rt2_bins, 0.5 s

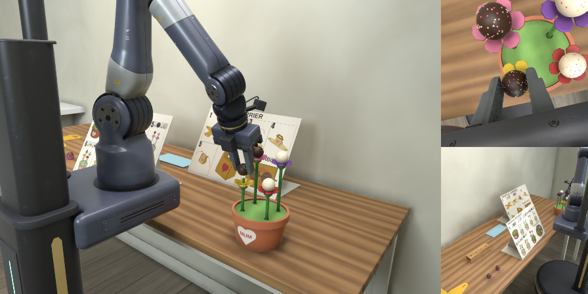R 235 -242 206, 39 1 -92, 2 -100 0, 30. Base. Camera -422 -689 475, 75 60 -27, 63 -78 2

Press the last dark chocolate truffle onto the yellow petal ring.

0 129 127 115 128 128 128 208 128 128 128
